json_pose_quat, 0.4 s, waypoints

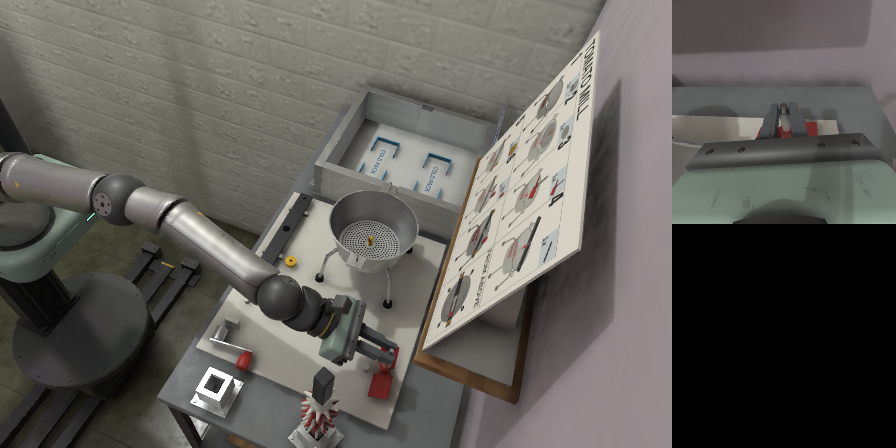R 969 -19 95, 90 12 -41, 13 -99 0, 15. Base. Camera 966 -423 918, -18 60 -78, 93 37 7
{"arm": {"position": [0.969, -0.019, 0.095], "rotation": [0.035, -0.839, -0.052, -0.541], "gripper": 0.015}, "base": [0.000, 0.000, 0.000]}

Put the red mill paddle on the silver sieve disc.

{"arm": {"position": [0.964, -0.016, 0.144], "rotation": [0.035, -0.838, -0.052, -0.542], "gripper": 0.000}}
